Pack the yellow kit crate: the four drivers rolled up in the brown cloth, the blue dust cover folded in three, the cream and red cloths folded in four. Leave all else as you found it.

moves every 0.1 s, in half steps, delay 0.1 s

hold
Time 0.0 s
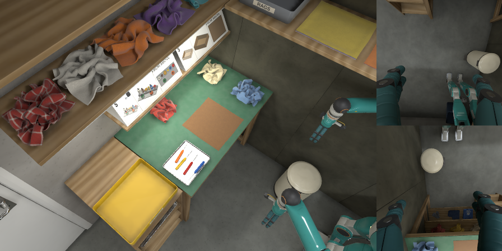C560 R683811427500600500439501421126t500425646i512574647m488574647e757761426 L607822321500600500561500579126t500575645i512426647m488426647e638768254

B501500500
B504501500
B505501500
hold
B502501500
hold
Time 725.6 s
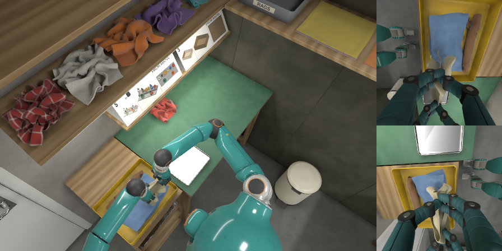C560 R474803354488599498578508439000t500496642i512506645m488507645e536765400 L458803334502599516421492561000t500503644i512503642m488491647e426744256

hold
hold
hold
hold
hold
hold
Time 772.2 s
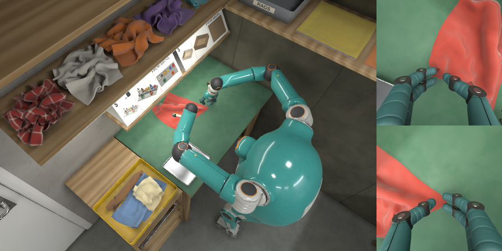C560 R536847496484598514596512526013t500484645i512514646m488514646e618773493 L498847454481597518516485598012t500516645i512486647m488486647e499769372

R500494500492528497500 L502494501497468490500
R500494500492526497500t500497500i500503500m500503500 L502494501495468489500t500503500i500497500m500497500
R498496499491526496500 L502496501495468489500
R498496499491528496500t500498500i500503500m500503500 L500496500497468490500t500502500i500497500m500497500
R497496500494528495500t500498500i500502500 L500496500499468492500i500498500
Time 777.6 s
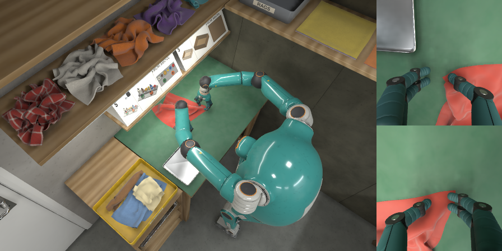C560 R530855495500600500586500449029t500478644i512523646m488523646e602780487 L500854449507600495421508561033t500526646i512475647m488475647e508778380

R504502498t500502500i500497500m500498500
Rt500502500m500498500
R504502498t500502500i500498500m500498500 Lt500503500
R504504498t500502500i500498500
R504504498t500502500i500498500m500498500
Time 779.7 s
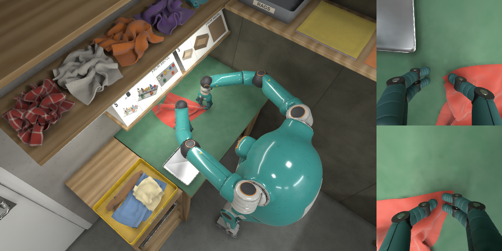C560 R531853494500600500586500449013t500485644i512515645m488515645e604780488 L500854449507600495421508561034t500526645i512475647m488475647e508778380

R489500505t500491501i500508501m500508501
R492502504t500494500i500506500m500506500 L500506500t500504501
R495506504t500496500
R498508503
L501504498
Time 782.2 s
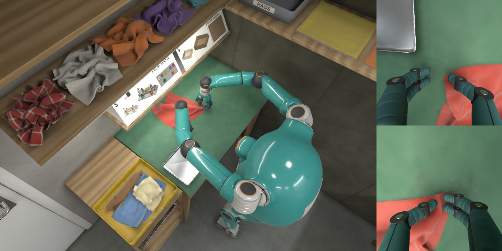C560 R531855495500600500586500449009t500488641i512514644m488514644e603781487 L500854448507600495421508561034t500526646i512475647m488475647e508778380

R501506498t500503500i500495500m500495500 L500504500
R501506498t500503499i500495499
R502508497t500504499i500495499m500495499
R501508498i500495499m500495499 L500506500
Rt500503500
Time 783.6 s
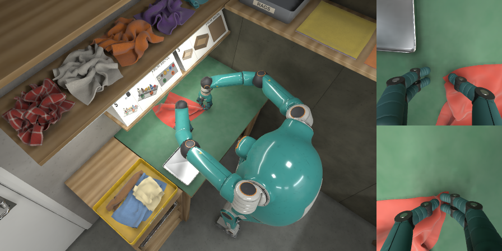C560 R532855494500600500586500449001t500491643i512509645m488509645e604780488 L500854448507600495421508561034t500526645i512475647m488475647e508778380

Ri500498500
Rt500501500 L500504500
Ri500498500m500497500 Lt500502501
Rt500502500
Rt500504499i500496499m500496499
Rt500509496i500492497m500492497
Rt500512494i500490496m500489495 L500504500
Ri500490496m500489495
Rm500490496
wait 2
R523486516m500490496
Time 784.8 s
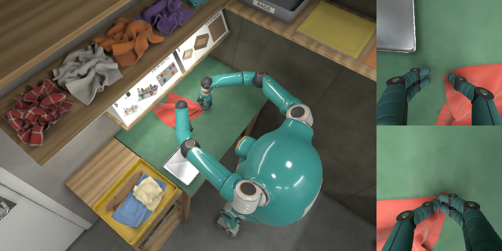C560 R532855494500600500586500449000t500494643i512506645m488507645e604780488 L500854448507600495421508561034t500526645i512475647m488475647e508778380

R539470531t500511494
R531476525
Ri500491496
hold
R498500499
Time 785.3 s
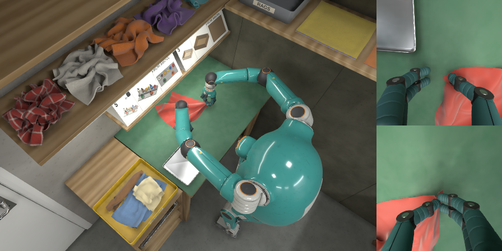C560 R538851498500600500586500449000t500494643i512505645m488506645e610777491 L500854449507600495421508560034t500526646i512475647m488475647e508778380

Lt500503501
hold
R500502503
R504502505
R507502507
R507500507
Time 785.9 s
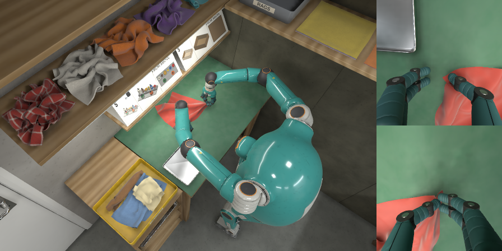C560 R538850499500600500586500449000t500494643i512505645m488506645e611777491 L500854449507600495421508561034t500526646i512475647m488475647e508778380

R506500509
R507500510
R509502509
R509502509
R509502509
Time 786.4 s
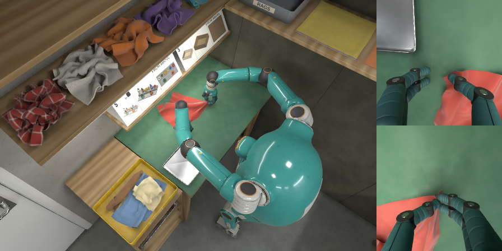C560 R541851501500600500586500449000t500494643i512505645m488506645e612777491 L500854449507600495421508561034t500526646i512475647m488475647e508778380

R507500510
R507500510
R509500509
R500500500 L500506497498500499500
L498504496t500503500
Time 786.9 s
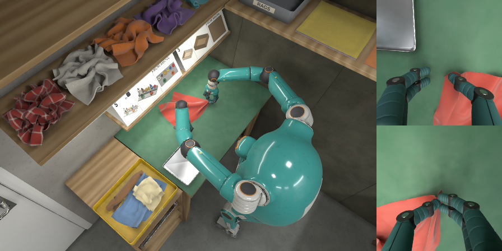C560 R542850503500600500586500449000t500494643i512505645m488506645e614777492 L500854449507600496421508561034t500526646i512475647m488475647e508778380

hold
hold
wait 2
R500502500 L496500499t500503501i500499500m500499500
R496504495 L491484506500500503500
R494504491 L486466517503502507500t500504501i500498500m500498500
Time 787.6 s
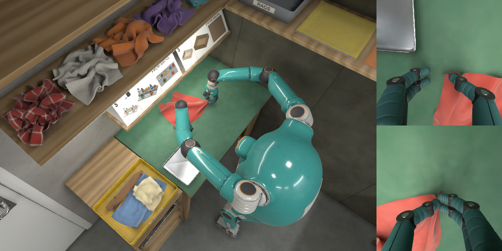C560 R542851503500600500586500449000t500494643i512505645m488506645e614777492 L499854449507600495421509561036t500528646i512475647m488475647e508778380

R494502491 L475470534506504509500t500501500
R496504495 L470488542507506510500t500499500
L479498529
hold
hold
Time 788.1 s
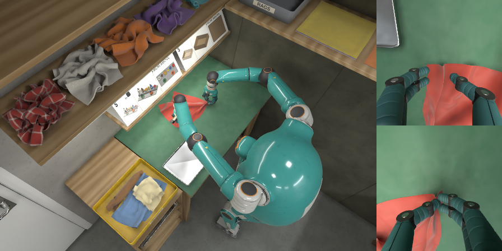C560 R541851501500600500586500449000t500494643i512505645m488506645e613777491 L494849456500600499423501563039t500529646i512473647m488473647e516775387

hold
L496506505508500496500t500498500i500501500m500501500
L493512510515496493500
L490524510512496494500t500494498i500504499m500504499
L494530508509498494500t500499500i500502500m500502500
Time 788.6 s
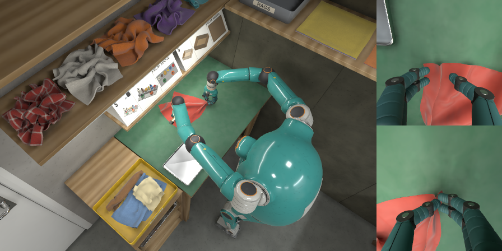C560 R541851501500600500586500449000t500494643i512505645m488506645e613777491 L493851458503600506422499562036t500527646i512474647m488474647e514776385

L500522507i500501500m500501500
Lt500501500
hold
hold
hold
L500502500
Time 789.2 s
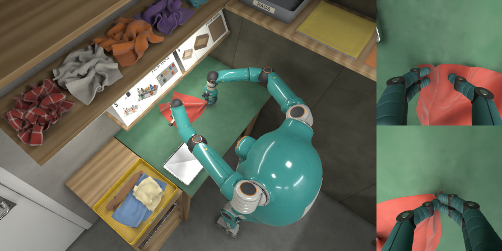C560 R541851501500600500586500449000t500494643i512505645m488506645e613777491 L492854459505600508421499562033t500526645i512475647m488475647e516779386

L500504500
L502506501
L500506500
L500506500
hold
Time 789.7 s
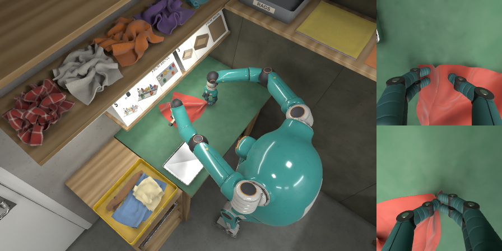C560 R541851501500600500586500449000t500494643i512505645m488506645e613777491 L492855459505600508422499562033t500526645i512475646m488475647e518779387

L501506498t500497499i500502500m500503499
L504504498t500497500m500503500
Lt500498500i500500501m500502500
L503504500t500495499i500503500m500504499
L504504498t500499500i500500501m500501500
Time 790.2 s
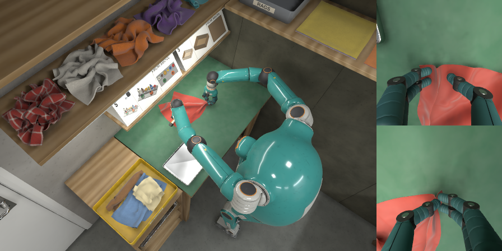C560 R541851501500600500586500449000t500494643i512505645m488506645e613778491 L493855458505600508422499562028t500523645i512478646m488478646e516779386

L504504498t500497499i500501500m500503499
L504504498t500499501i500501501m500502501
L504504498t500497501i500502501m500504501
L504502498i500502502
L504502498t500496500i500502501m500504500
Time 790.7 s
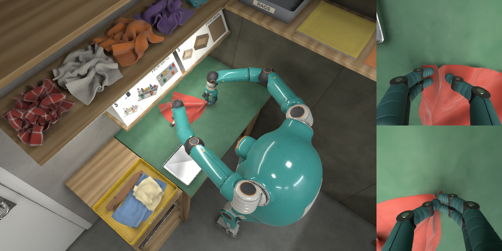C560 R541851501500600500586500449000t500494643i512505645m488506645e613777491 L494855458505600508422499562020t500520645i512483645m488481647e513779384

Lt500499500i500498501m500502500
Lt500494498i500502499m500506498
L500504500t500489496i500506498m500509497
Lt500499500i500501501m500501500
Lt500500501i500500501m500501500
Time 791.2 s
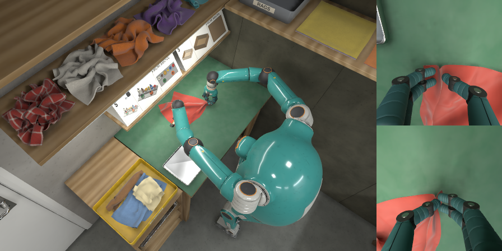C560 R541851501500600500586500449000t500494643i512505645m488506645e613777491 L494855457505600508422499562007t500511643i512486645m488489645e512779383

Lt500504502i500497501m500497501
L500502500t500498500i500501500m500502500
Lt500494498i500503500m500505499
Li500503500m500505499
Lt500498501i500502501m500503501
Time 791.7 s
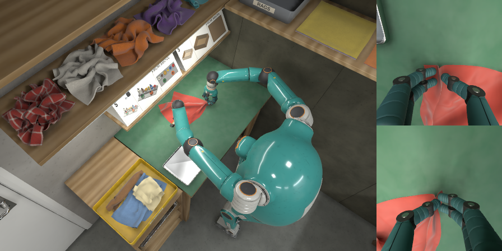C560 R541851501500600500586500449000t500494643i512505645m488506645e613777491 L494855457505600508422499562005t500511644i512487645m488490645e512779383

Lt500500502i500502501m500502501
Lt500500502m500502501
Lt500497501i500503501m500504501
Lt500496500i500504500m500504500
Lt500495500m500505500
Lt500494499i500499500m500507499
Lt500498499i500501500m500503499
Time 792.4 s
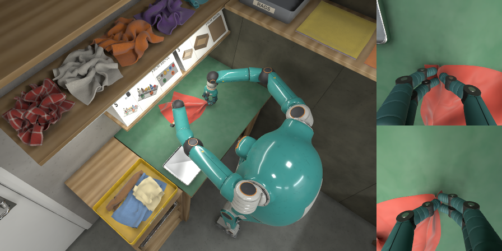C560 R541851501500600500586500449000t500494643i512505645m488506645e613777491 L494855457505600508421499562001t500508646i512488647m488493648e512779383

Lt500494497i500505499m500506497
Lt500491496i500508498m500509496
hold
hold
hold
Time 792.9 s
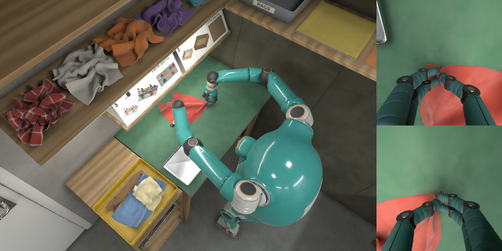C560 R541851501500600500586500449000t500494643i512505645m488506645e613778491 L494855457505600508421499562000t500507646i512490646m488494648e512779383

hold
Lt500488494i500507497m500511495
Lt500482491i500512495m500516493
Lt500482490m500516492
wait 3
R500498500500502500500 L501496498499500502500
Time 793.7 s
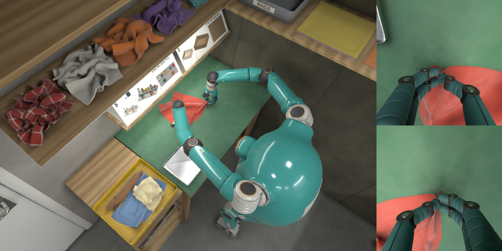C560 R541851501500600500586500449000t500494643i512505645m488506645e613777491 L494855457505600509422499562000t500506645i512493645m488495647e511779383

R501494498500506500500 L502488497495500504500
R504490498500508500500 L505480496492500504500
R505486496500508500500 L509474494492500504500
R505482496500508500500 L513474492492500504500
R505480496500508500500 L511474491495500504500
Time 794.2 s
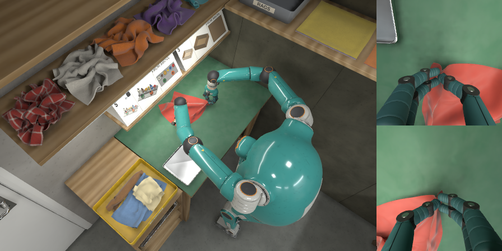C560 R541849501500600500583500444000t500494643i512505645m488506645e614776492 L496850456502600503422499562000t500506645i512493645m488495647e511776383

R505482496500506500500 L511474491496500502500
R506482495500504500500 L511474491496500502500
R509480494500502503500 L513474492499500502500
R511478495 L514474491500500503500
R511478495502500501500 L513476489502500501500
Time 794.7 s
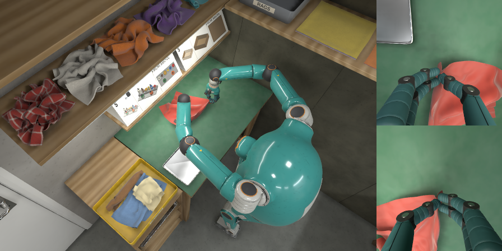C560 R543843499499600501580502441000t500494643i512505645m488506645e617773493 L499843454499600501422498562000t500506645i512493645m488495647e507771381

R509476494502498501500 L514476491502500501500
R512476494502498501500 L514476491502500501500
R514476495502500501500 L514476491502502501500
R512476494502500501500 L516476492502502501500
R512474494500500503500 L514476491502500501500
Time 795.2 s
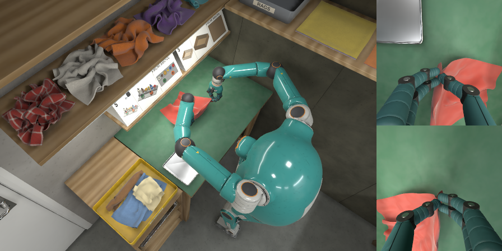C560 R546836498497600503581504441000t500494643i512505645m488506645e621770495 L503836451497600503422496562000t500506645i512493645m488495647e502766376

R510474493 L515476489
R512476494502498501500 L515476489500500503500
R513476492 L516476492
R512474494502500501500 L514478491502500501500
R509478494 L513482492
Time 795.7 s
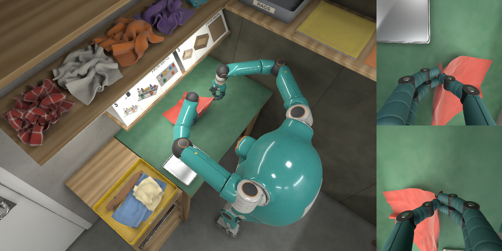C560 R550829496496600504581506442000t500494643i512505645m488506645e626766496 L507829449495600504422493562000t500506645i512493645m488495647e499762373

R508486496 L509486494
hold
R500498500
hold
hold
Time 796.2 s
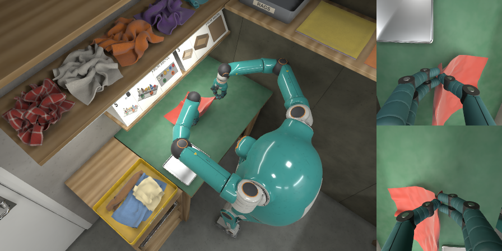C560 R551827495495600504581506442000t500494643i512505645m488506645e628764496 L508827448495600505422493562000t500506645i512493645m488495647e498760372

R504494501502498501500 L507492497502498501500
R507486500502496501500 L514484495500496503500
R512476501500496503500 L519476491500496503500
R514472501500494503500 L523472489500494503500
R513468499500494503500 L524468488502494501500
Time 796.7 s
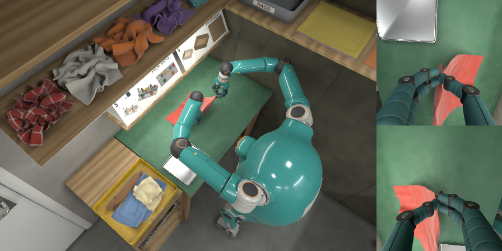C560 R553823495494600505582508444000t500494643i512505645m488506645e630763496 L511823446493600505420491560000t500506645i512493645m488495647e498758372

R510466500503494502500 L524466488502494501500
R507466500503492502500 L524466488500494503500
R507466500500492503500 L525466489500494503500
R506466499500494503500 L524466490500494503500
R504466501502494501500 L524464490500492503500
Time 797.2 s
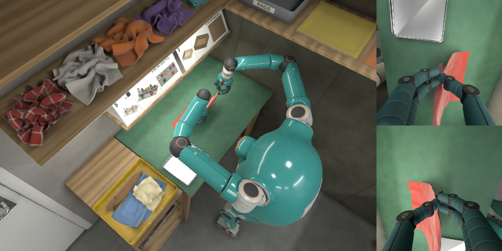C560 R555814495491599506586511450000t500494643i512505645m488506645e634758496 L518814443490599506417488555000t500506645i512493645m488495647e497752370

R502466501503494502500 L523464489502492501500
R500464500502492504500 L521464488502492501500
R500464500500490503500 L521466488500492503500
R499464502500488503500 L521464491499492504500
R496464502500486503500 L521464491500490503500
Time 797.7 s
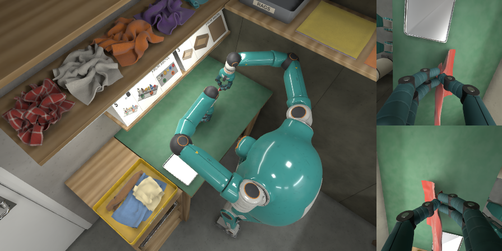C560 R555804495488599507589514457000t500494643i512505645m488506645e636754496 L524804440487599507414486548000t500505645i512493645m488495647e498745370

R490462503500484503500 L521462491500488503500
R484462506500484503500 L518464488499488504500
R479464505500486503500 L519464491500488503500
R476464505502486504500 L517466493499488502500
R475466504502484504500 L517466493499488502500
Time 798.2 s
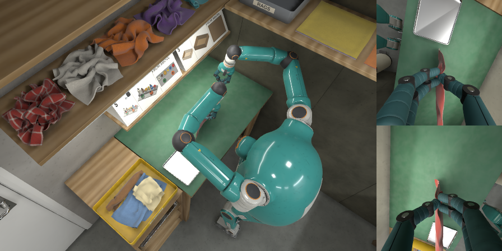C560 R551794497484599505594517470000t500494643i512505645m488506645e634751495 L529794438484598506409483538000t500505645i512493645m488495647e500739370

R474468506500484503500 L516468492499488504500
R471470506500484503500 L513468492499488504500
R469470505500484503500 L512472494500488503500
R468472504502484504500 L511474495500488503500
R464476501502482504500 L508476496499488502500
